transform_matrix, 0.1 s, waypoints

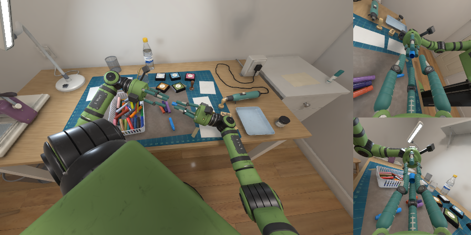R 379 264 146, -38 89 25, 58 2 81, 15. L 355 318 161, 39 -89 -25, -33 -38 86, 35. Camera 107 47 526, 46 38 -80, 63 -77 0
right matrix: -0.716 0.584 -0.383 0.379 -0.458 0.021 0.888 0.264 0.527 0.812 0.252 0.146; gripper: 0.015
left matrix: 0.861 -0.329 0.387 0.355 0.253 -0.381 -0.889 0.318 0.440 0.864 -0.245 0.161; gripper: 0.035

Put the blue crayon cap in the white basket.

right matrix: -0.721 0.577 -0.383 0.379 -0.451 0.029 0.892 0.263 0.526 0.816 0.239 0.146; gripper: 0.000
left matrix: 0.866 -0.322 0.383 0.360 0.245 -0.393 -0.886 0.307 0.436 0.861 -0.261 0.158; gripper: 0.032
